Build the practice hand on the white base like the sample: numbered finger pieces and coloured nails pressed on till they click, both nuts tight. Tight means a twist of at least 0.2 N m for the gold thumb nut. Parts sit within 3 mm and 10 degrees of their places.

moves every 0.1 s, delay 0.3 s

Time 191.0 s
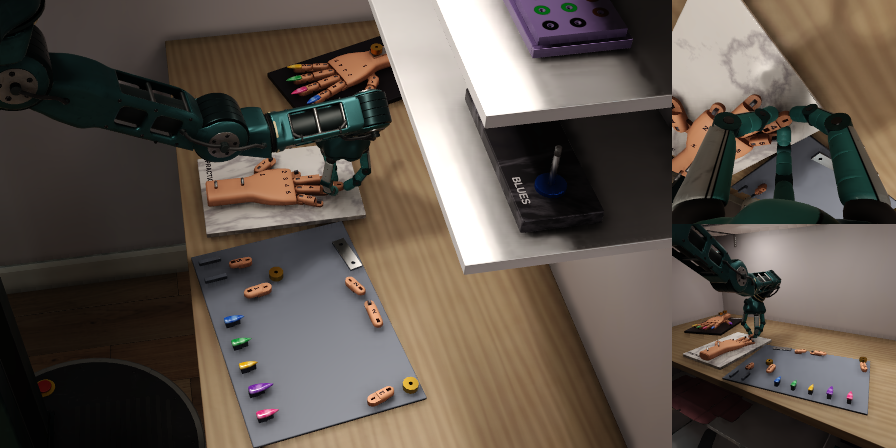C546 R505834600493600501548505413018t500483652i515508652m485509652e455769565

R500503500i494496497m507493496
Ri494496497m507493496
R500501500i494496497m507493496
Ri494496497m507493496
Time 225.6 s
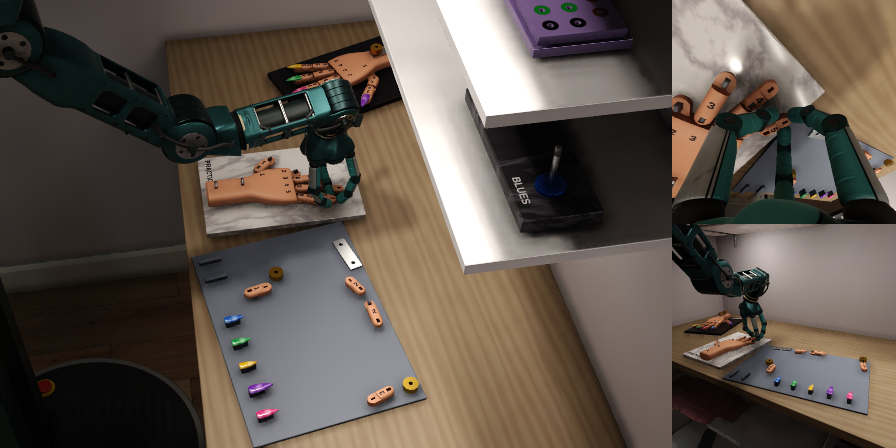C546 R502835592508598480537479410015t500484652i512507652m485508652e443768564

R500503500t499507497i495498498m509492495
R500503500t499507497i495498498m509492495
Rt499507497i495498498m509492495
Rt499507497i495498498m509492495
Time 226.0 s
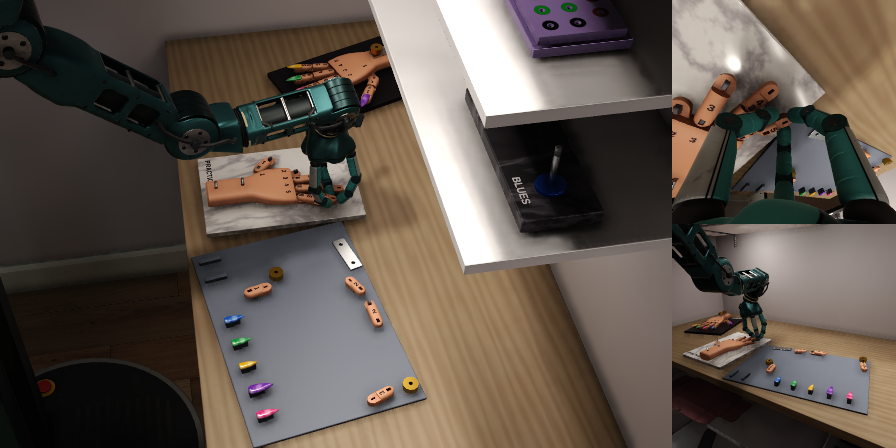C546 R502835592508597479537478410015t500484652i512507652m485508652e443768565

Rt499507497i495498498m509492495
Rt499507497i495498498m509492495
Rt499507497i495498498m509492495
Rt499507497i495498498m509492495
Rt500505498i497499499m506495497
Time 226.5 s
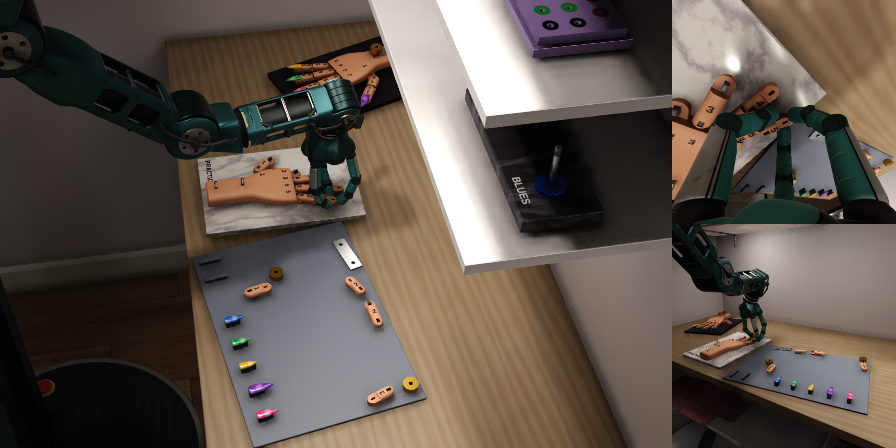C546 R502836592508597479537478410015t500484652i512507652m485508652e443768565

Rt500501500i499500500m501499500
Rt500499500i501500500m499500500
Rt500499500i501501500m499501500
Rt500498499i502501499m499501499
Rt500497500i502501500m498501500
Rt500496500i503502500m497502500
Rt500497500m498501500
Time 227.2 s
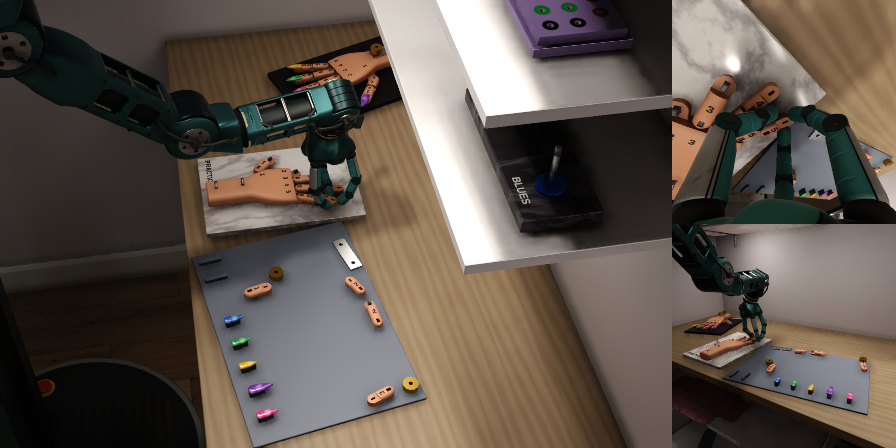C546 R502836592508597479537478410018t500483653i513508653m484509653e443768565

hold
Rt500498500
R500499500
R500494500
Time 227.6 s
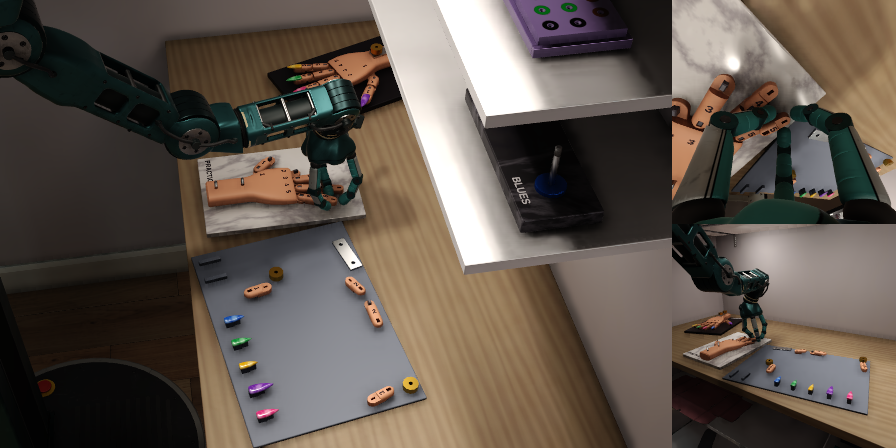C546 R502836592508597479537478410024t500480652i516509652m481511653e443768565

R500489500
R499487500t500500501i502501500
R499489500501500501500
R498494500502501501500t500501500
R498498499503502501500t500504500i496498500m504498500
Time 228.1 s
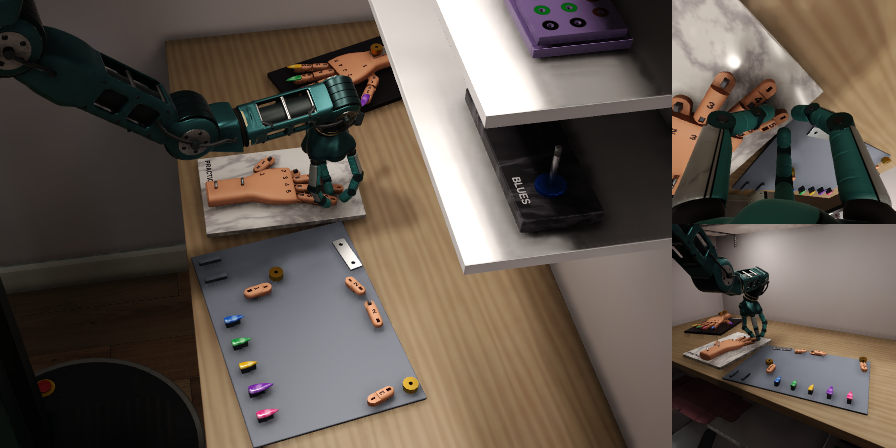C546 R502832592508598479537478410025t500478652i517510653m481511653e443768565

R496500499505503502500t500506500m505497500
R495499500506503502500
R494500500507504502500t500505500i495497500m505497500
R493500500508504503500t500505500m505497500
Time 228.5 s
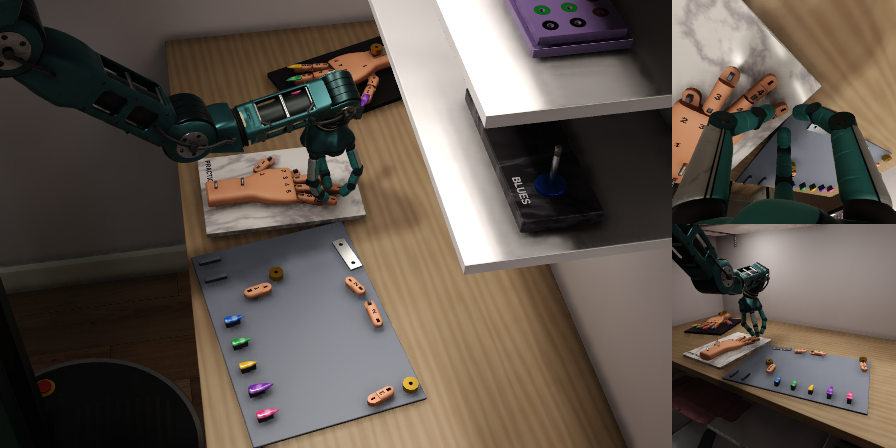C546 R501830592506598483536482408023t500480653i517510653m483510653e442769563

R494500500507504503500t500505500i495497500m505497500
R495500500506504502500t500505500i495497500m505497500
R496500500505503502500t500506500i495497500m505497500
R498500500504502501500t500506500i495497500m505497500
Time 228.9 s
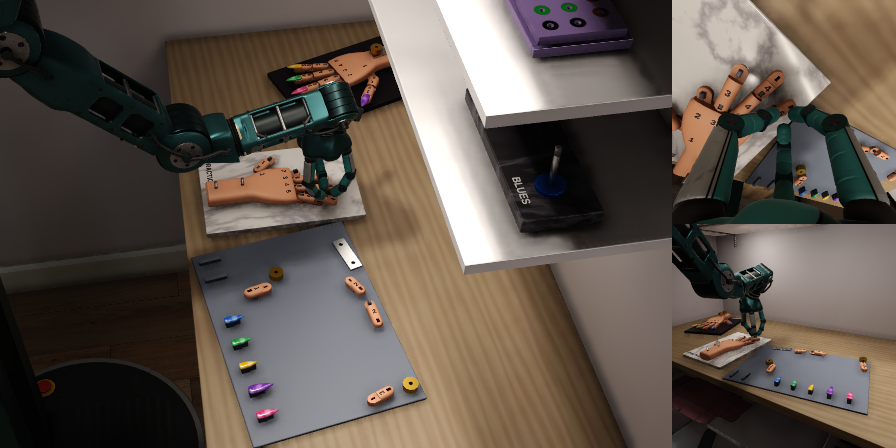C546 R498830592502600494531493405010t500487653i512507653m489507653e440772560

Rt500502499i497498499m503498499
R499500500t500505497i493496496m507496496
Rt500506497i493496496m507496496
hold
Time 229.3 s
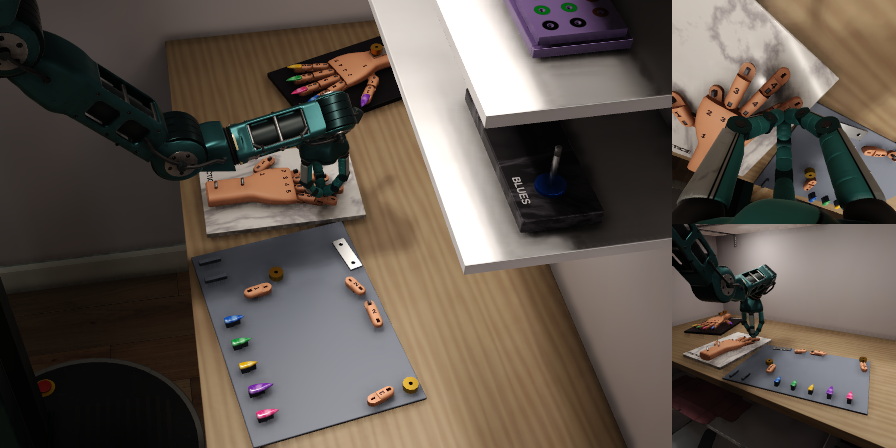C546 R497830593500600500527500404001t500492653i508504653m492504654e438773558

R500501500
R499502501
R499503501
R499505501
R500506500
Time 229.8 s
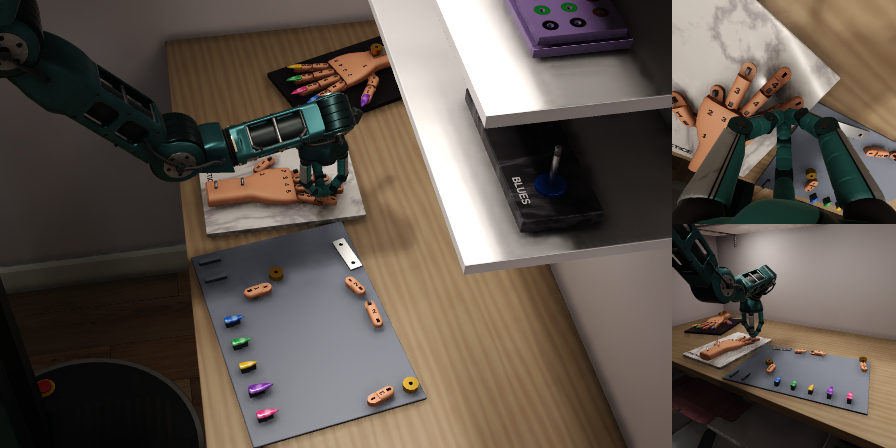C546 R497830593500600500527500404000t500493653i507504653m493504653e438774558

hold
hold
hold
hold
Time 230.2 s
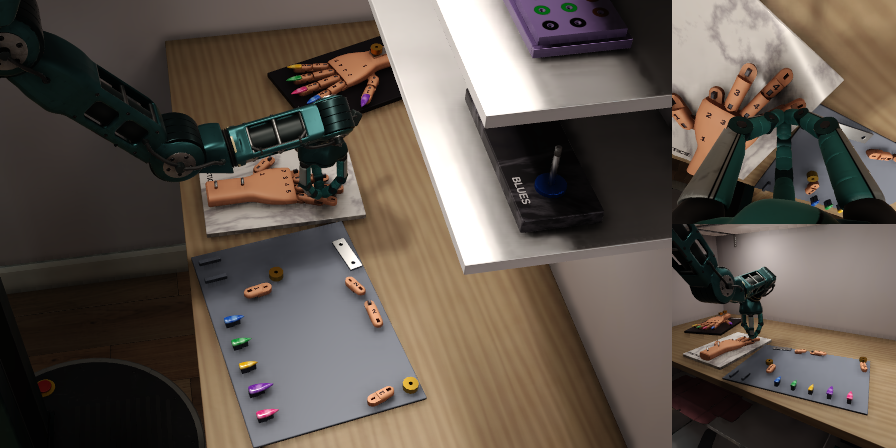C546 R496832593500600500527500404000t500493653i507504653m493504653e438774558

R500504500500499500500
R500507500500497500500
R499510500
R499512499
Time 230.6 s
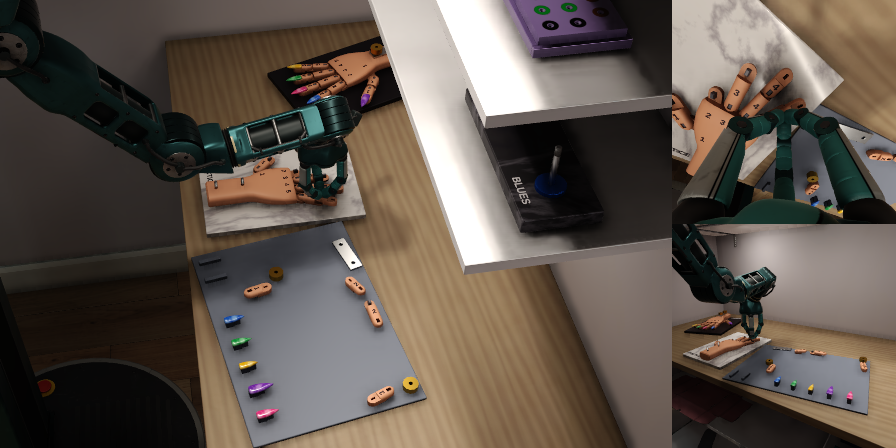C546 R496832593500600500527500404000t500493653i507504653m493504653e438774558

R499514499
R498515499
R498514499
R498516499
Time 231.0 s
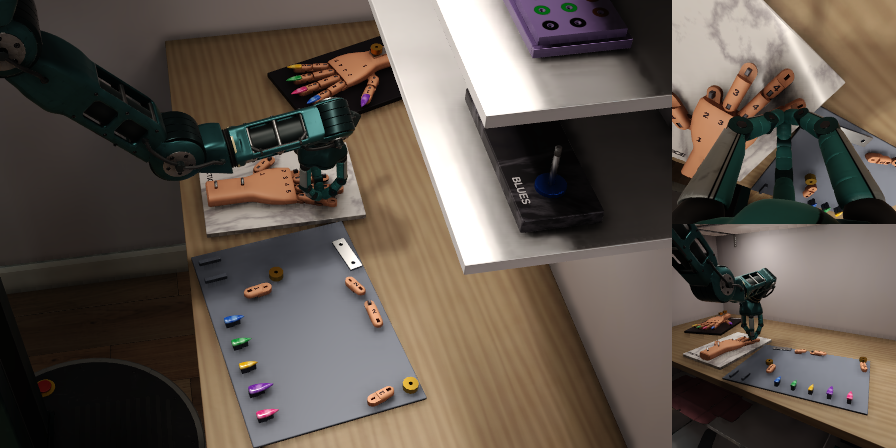C546 R496833593501600501530501405000t500492653i506504652m493504653e439773558

R498517499
R498517499499500502500
hold
hold
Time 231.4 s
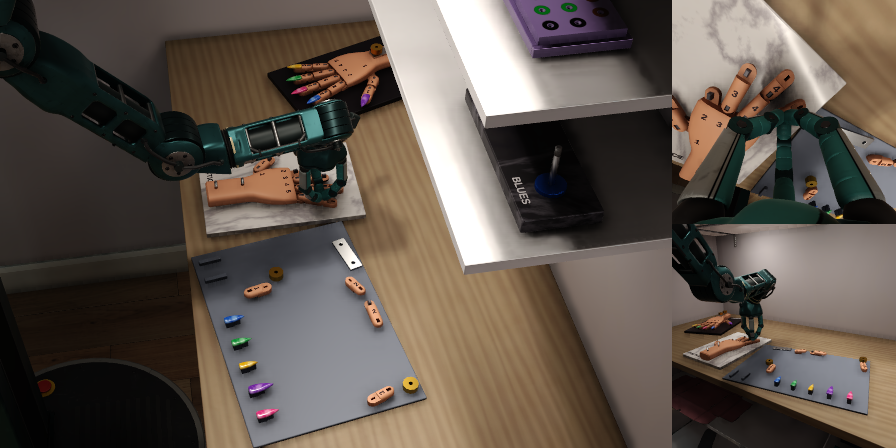C546 R496834593501600501530501405000t500492653i506504652m493504653e439773558

R502501501t500507497i492496497m508495496
R500499500i491495496m509495495
R500496500t500501498i497498497m504498497
R498494499t500491499i507504499m494504499
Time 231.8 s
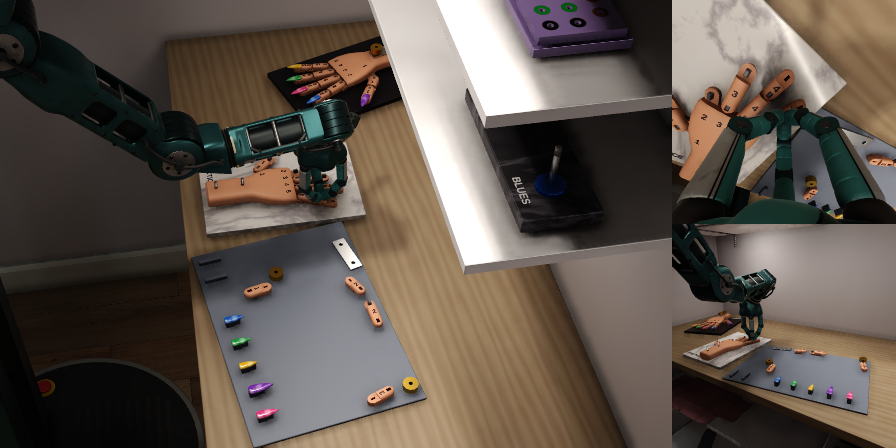C546 R496833593500600500530500405000t500493653i507504653m493504653e439773558

R499494499t500484499i513508499m487508499
R499497499t500485500i513508500m487508500
hold
hold
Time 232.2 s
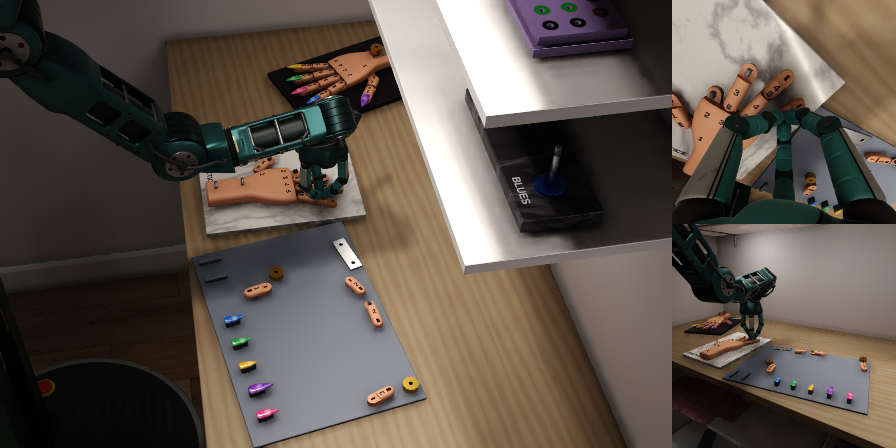C546 R496832593499600500530500405005t500488652i509505652m491505652e438773558

hold
hold
R500497500
R500491500e500491500
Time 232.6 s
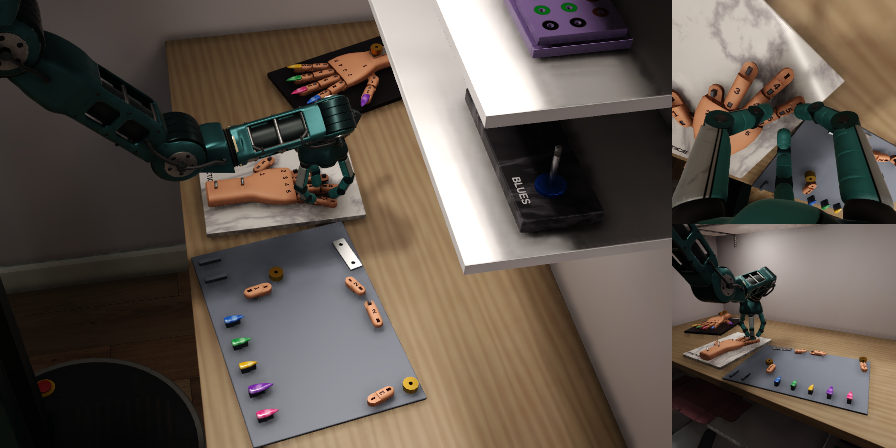C546 R496832593499600500530500405031t500476652i520512652m480512652e438773558

R500483500e500482500
R500478500e500478500
R500476500e500479500
R500477500e500480500
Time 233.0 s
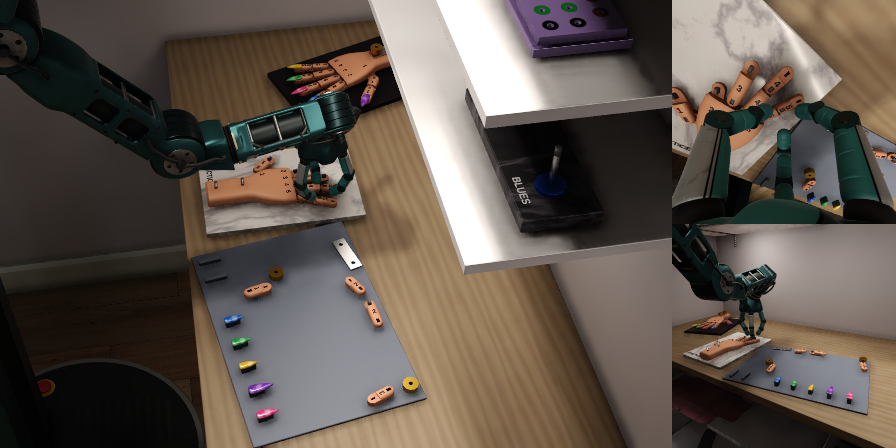C546 R496827593499600500530500405032t500476652i521512652m479512652e438770558

R500481500e500480500
R500489500e500482500
hold
hold
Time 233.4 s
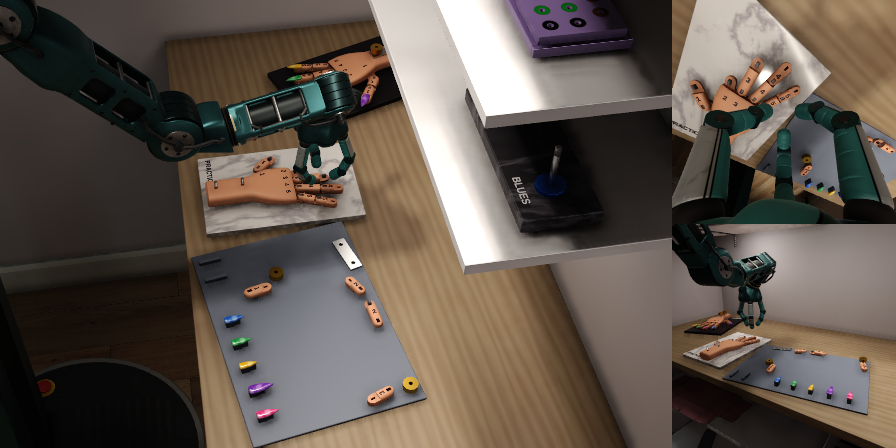C546 R496817593500600500530500405032t500476652i521512652m479512652e438761558

hold
hold
hold
R497499495500492500500
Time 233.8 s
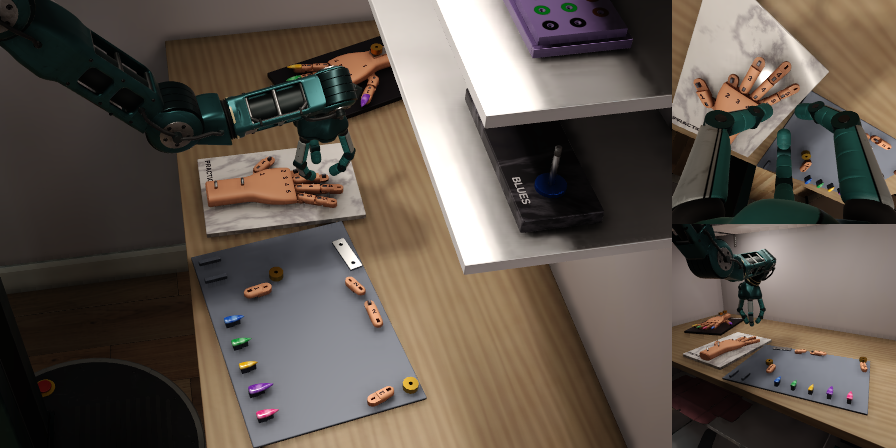C546 R496817593499600500530500405032t500476652i521512652m479512652e438758558

R495499489500484499500
R493500484502478494500
R491501481503474489500
R489500480503472483500
R489500481502473479500
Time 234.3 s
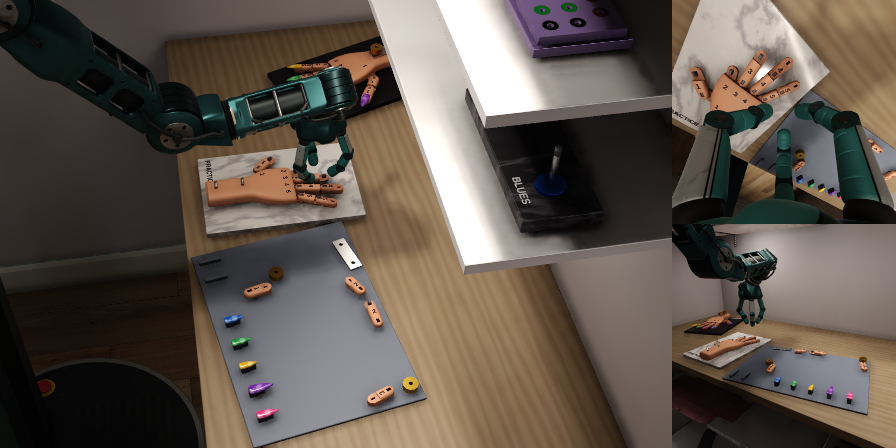C546 R495816590501600501545500410032t500476652i521512652m479512652e437760556

R489501481500473478500
R490501481497474477500
R490501481494474478500
R489501480490474479500
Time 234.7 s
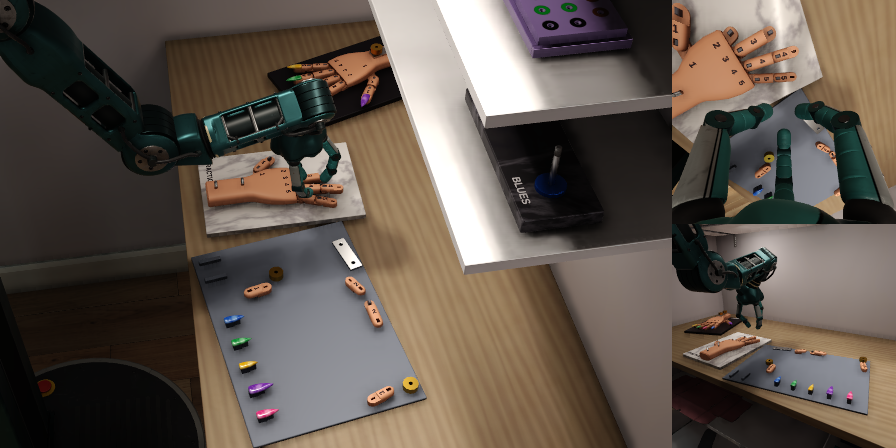C546 R491817582526596510575486435032t500476652i521512652m479512652e423769551

R489500479486474481500
R489500479483474484500
R490500479480474488500
R490501479478474491500
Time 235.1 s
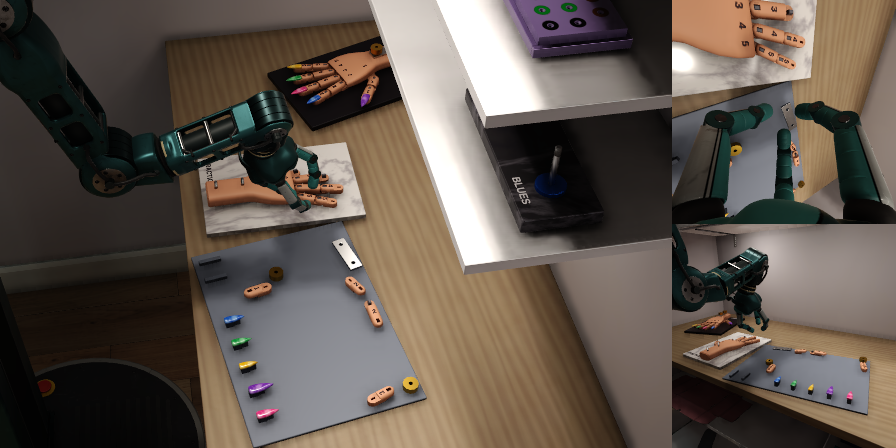C546 R487817573551585515584454471032t500476652i521512652m479512652e407774547

R490501478476474494500
R490500478475474497500
R490499478476475500500
R491500479476475503500
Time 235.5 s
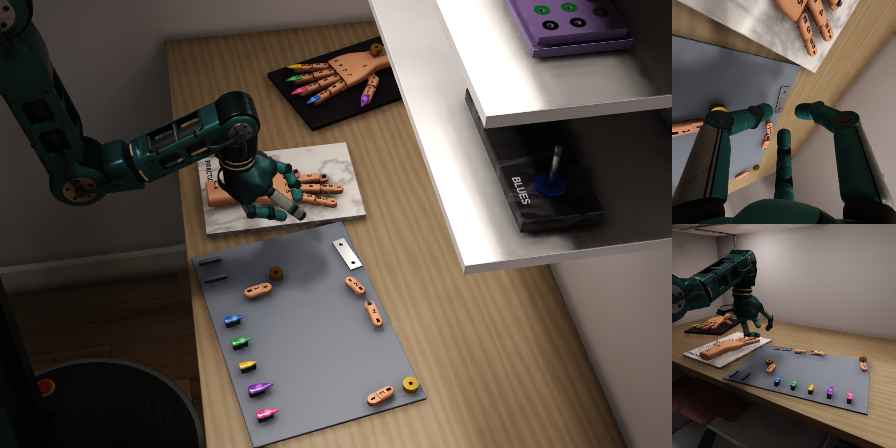C546 R483816565559579513578439514032t500476652i521512652m479512652e400776546

R491500479477474507500
R491500479478474510500
R493500480481475514500
R494501482484475518500
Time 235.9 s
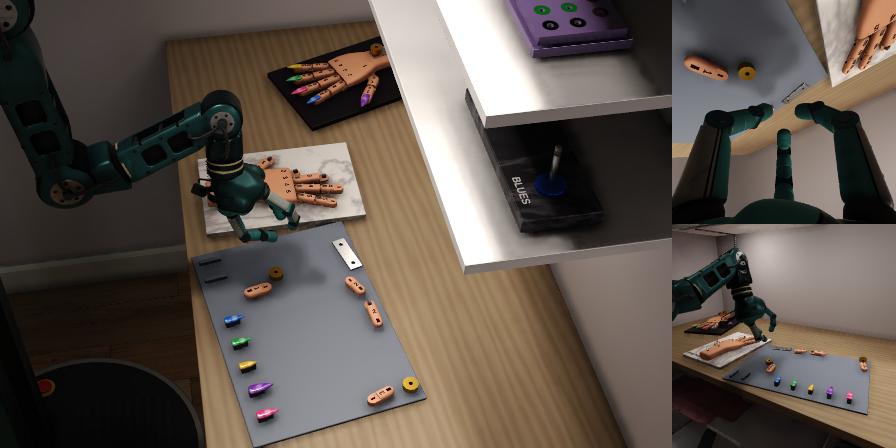C546 R478816555556583506562453562032t500476652i521512652m479512652e395776546

R494509483487475521500
R494518484490476523500
R496528488494482522500
R499534493498490520500
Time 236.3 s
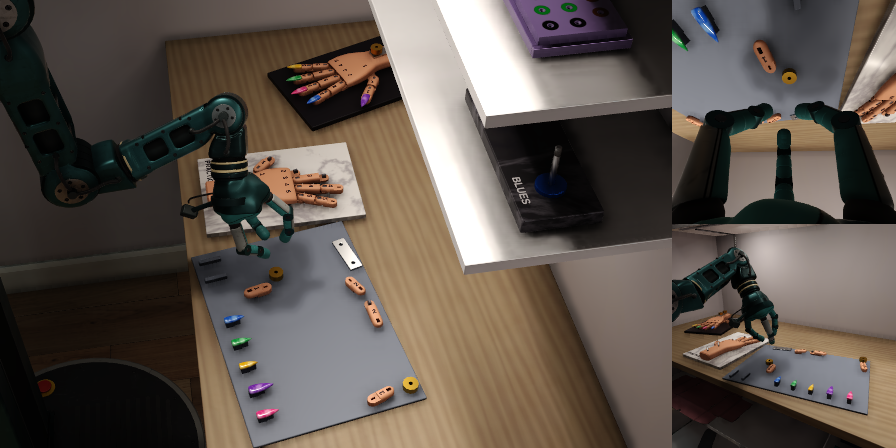C546 R474817545532595499534489593032t500476652i521512652m479512652e400776547

R500527497500495516500
R500514499500498511500
R500505500500500505500
R500501500
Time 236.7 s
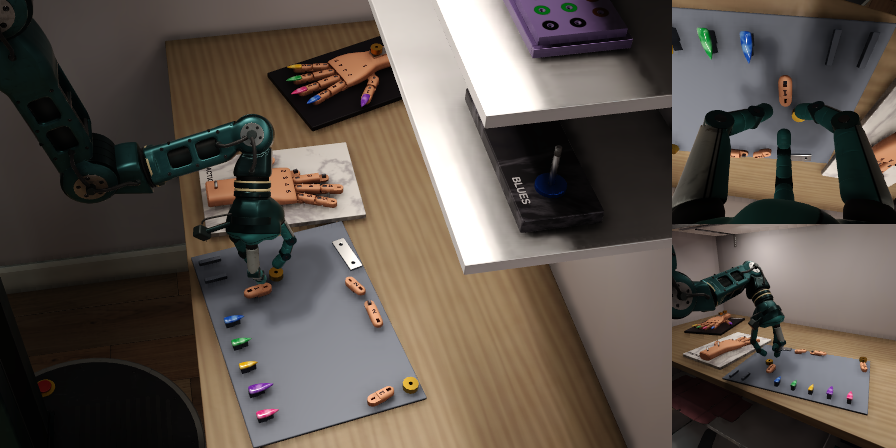C546 R472830541501600497512502599032t500476652i521512652m479512652e410774548

hold
R500500501500500500500
R500500501
hold
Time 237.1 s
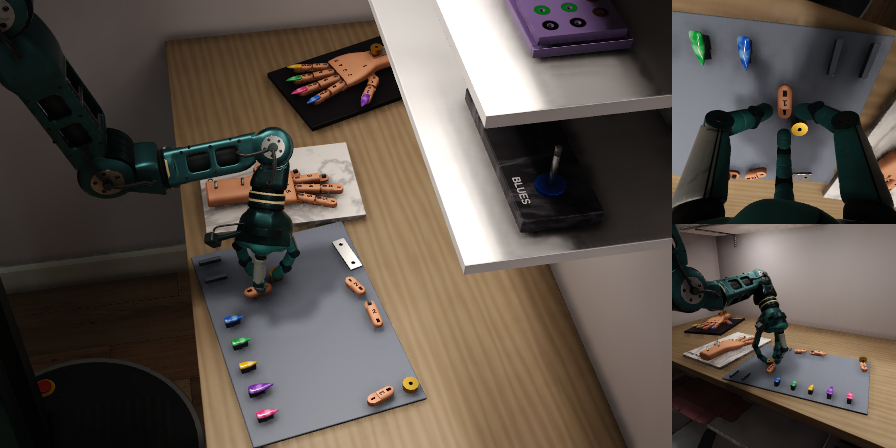C546 R472832540494600498512503599032t500476652i521512652m479512652e412773548

R500501500
R500506500
R500511500
R500512500
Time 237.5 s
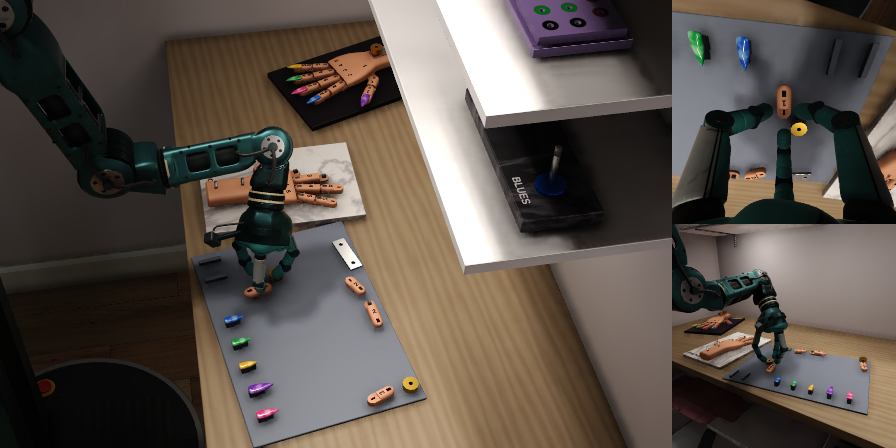C546 R472832541494600498512503599032t500476652i521512652m479512652e412773548

R501512500
R501510500
R500507500
hold
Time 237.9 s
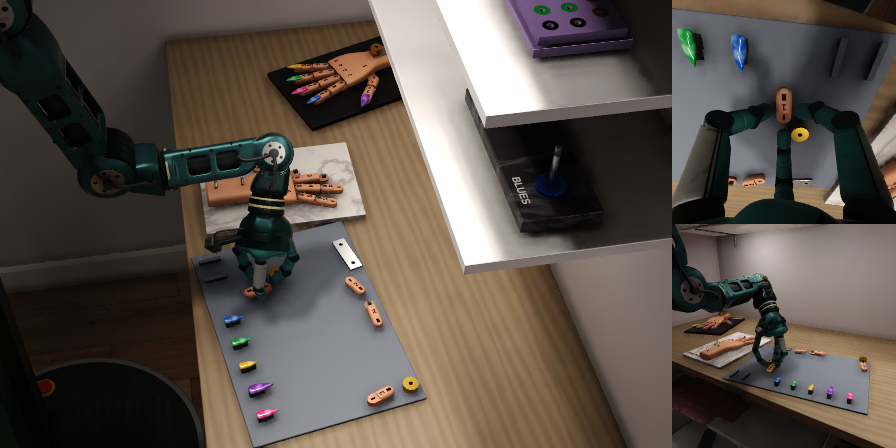C546 R472837541494600498512503599032t500476652i521512652m479512652e413773548

hold
R500500500t500503500i498499500m502499500
Rt500505500i496498500m504498500
hold
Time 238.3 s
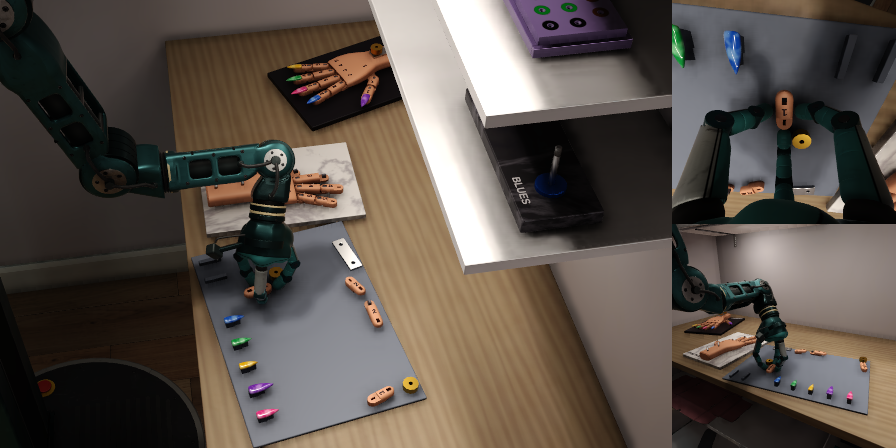C546 R472839541494600498512503599032t500476652i521512652m479512652e413773548

Rt500505500i496498500m504498500
Rt500501500i499500500m501499500
Rt500504498i495497497m505497497
Rt500505497i492496496m508496496
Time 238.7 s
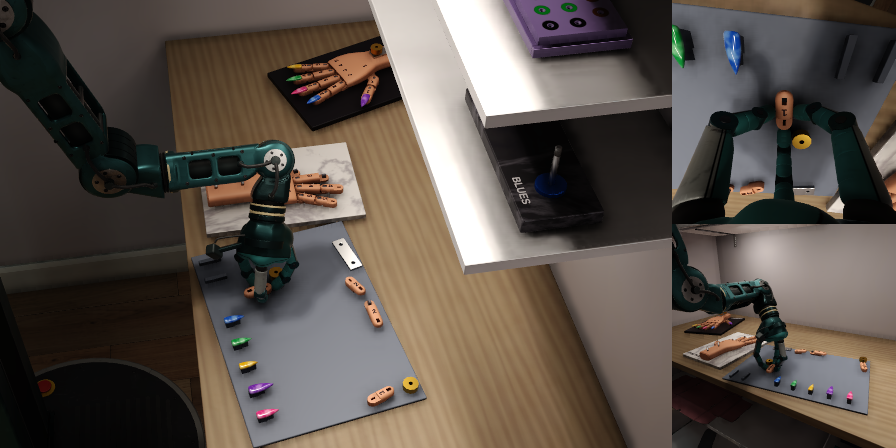C546 R472839541494600498512503599024t500480653i518510653m482510653e413773548

hold
R500499500t500505498
R500495500
R500491500
R500486500
